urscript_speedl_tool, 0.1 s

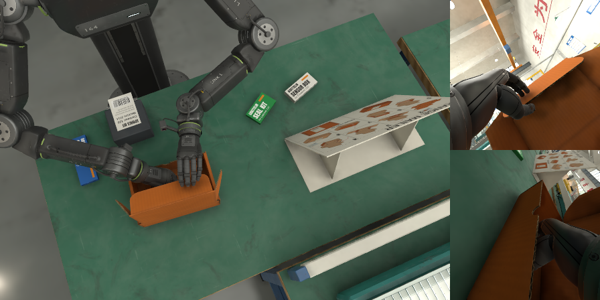R -182 1111 239, 5 96 -27, 100 -2 9, 39, tips 12 14 105, 17 66 105, 3 65 105, -10 66 102, -23 67 92. L -102 929 215, 0 51 -86, -3 86 51, 25, tips 13 -22 104, 18 -59 105, 3 -60 105, -11 -60 103, -23 -56 92. Base. Camera 1927, 0 95 30, 100 0 0

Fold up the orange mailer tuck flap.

speedl(in_tool([-0.002, 0.002, 0.003, 0.00, 0.00, 0.00]), a=5) # right
rq_move(107) # right
set_thumb([0.002, -0.016, -0.009]) # right
set_index([0.000, 0.000, 0.000]) # right
set_middle([0.000, 0.000, 0.000]) # right
set_ring([0.000, 0.000, 0.000]) # right
set_little([0.000, 0.000, 0.000]) # right
speedl(in_tool([-0.003, 0.000, 0.004, 0.00, 0.00, 0.00]), a=5) # left
rq_move(148) # left
set_thumb([0.000, -0.021, 0.006]) # left
set_index([0.000, 0.014, 0.002]) # left
set_middle([0.009, -0.015, -0.004]) # left
set_ring([0.006, 0.005, -0.012]) # left
set_little([0.000, -0.046, 0.001]) # left
set_base([0.000, 0.000, 0.00])
